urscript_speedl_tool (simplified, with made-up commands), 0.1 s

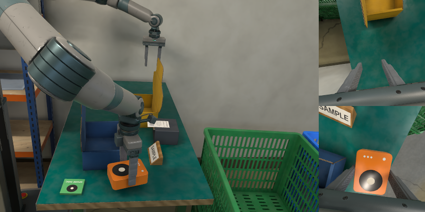R -56 629 771, 1 100 0, 39 0 -92, 95. L -2 488 1616, -1 100 0, -99 -1 -13, 61. Base. Camera 695, 4 43 90, 100 -9 0

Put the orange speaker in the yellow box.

right: speedl(in_tool([0.061, -0.143, -0.165, 0.00, 0.01, 0.09]), a=5)
right: rq_move(87)
left: speedl(in_tool([0.000, 0.000, 0.000, 0.00, 0.00, 0.00]), a=5)
left: rq_move(134)
set_base([0.000, 0.000, 0.00])
